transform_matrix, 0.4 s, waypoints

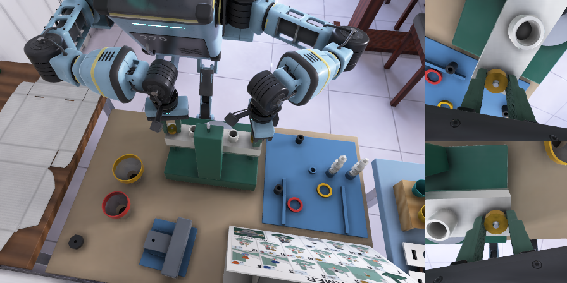R 460 86 184, 0 0 -100, 20 -98 0, 29. L 460 336 185, 0 0 -100, -97 -23 0, 27. Base. Camera 887 277 871, -50 -8 -86, -14 99 -1
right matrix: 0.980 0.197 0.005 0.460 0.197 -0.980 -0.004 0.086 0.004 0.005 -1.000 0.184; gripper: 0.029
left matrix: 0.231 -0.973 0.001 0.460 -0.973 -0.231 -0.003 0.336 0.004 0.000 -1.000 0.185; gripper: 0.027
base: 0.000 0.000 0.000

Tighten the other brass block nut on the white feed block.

right matrix: 0.849 -0.529 -0.002 0.460 -0.529 -0.849 -0.001 0.087 -0.001 0.002 -1.000 0.184; gripper: 0.000
left matrix: -0.501 -0.866 0.001 0.460 -0.866 0.501 -0.002 0.336 0.001 -0.002 -1.000 0.185; gripper: 0.000
